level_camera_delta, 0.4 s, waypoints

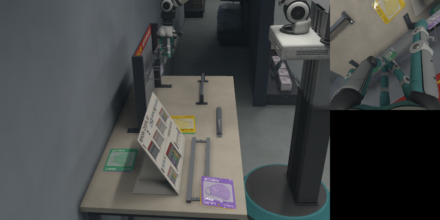R -32 726 1963, -12 97 -19, -99 -9 13, 0, tips 0 -6 145, 97 -31 142, 6 6 147, -6 6 147, -89 -29 145. Base. Camera 1057, -2 48 88, 100 5 0

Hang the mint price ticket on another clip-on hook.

R499500500500500500502t500499500i501500500m500501500r500501500l499500500 B500500500
